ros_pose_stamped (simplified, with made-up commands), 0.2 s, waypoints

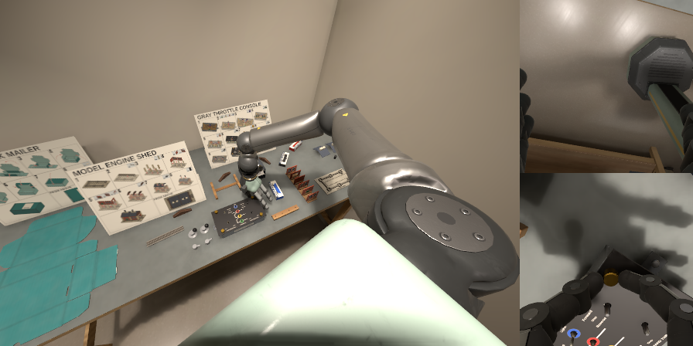R 514 -269 57, 0 -1 -100, -88 -48 1, 12, tips 0 -12 144, 23 88 140, 0 18 146, -23 90 139. L 318 484 384, 0 0 -100, 0 -100 0, 126, tips 0 76 145, 23 -74 147, 0 -74 147, -23 -74 147. Base. Head -34 49. Camera 119 -43 741, 54 -37 -75, -57 -82 0
right_pose: {position: {x: 0.5145, y: -0.2692, z: 0.0570}, orientation: {x: 0.860, y: -0.510, z: 0.003, w: 0.006}}
right_gripper: {position: 0.0120}
right_thumb: {thumb_x: 0.0000, thumb_y: -0.0118, thumb_z: 0.1444}
right_index: {index_x: 0.0230, index_y: 0.0883, index_z: 0.1397}
right_middle: {middle_x: 0.0000, middle_y: 0.0179, middle_z: 0.1463}
right_ring: {ring_x: -0.0230, ring_y: 0.0905, ring_z: 0.1389}
left_pose: {position: {x: 0.3178, y: 0.4839, z: 0.3835}, orientation: {x: 1.000, y: 0.000, z: -0.001, w: 0.001}}
left_gripper: {position: 0.1261}
left_thumb: {thumb_x: 0.0000, thumb_y: 0.0757, thumb_z: 0.1449}
left_index: {index_x: 0.0230, index_y: -0.0741, index_z: 0.1465}
left_middle: {middle_x: 0.0000, middle_y: -0.0741, middle_z: 0.1465}
left_ring: {ring_x: -0.0230, ring_y: -0.0741, ring_z: 0.1465}
base: {forward: 0.0000, left: 0.0000, turn_left: 0.000}
head: {pan: -0.602, tilt: 0.851}

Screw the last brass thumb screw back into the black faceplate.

right_pose: {position: {x: 0.5127, y: -0.2696, z: 0.0584}, orientation: {x: 0.998, y: -0.056, z: 0.004, w: 0.008}}
right_gripper: {position: 0.0106}
right_thumb: {thumb_x: 0.0000, thumb_y: -0.0088, thumb_z: 0.1445}
right_index: {index_x: 0.0230, index_y: 0.1023, index_z: 0.1287}
right_middle: {middle_x: 0.0000, middle_y: 0.0177, middle_z: 0.1462}
right_ring: {ring_x: -0.0230, ring_y: 0.1025, ring_z: 0.1289}
left_pose: {position: {x: 0.3173, y: 0.4832, z: 0.3838}, orientation: {x: 1.000, y: 0.000, z: -0.001, w: 0.001}}
base: {forward: -0.0001, left: 0.0005, turn_left: 0.000}
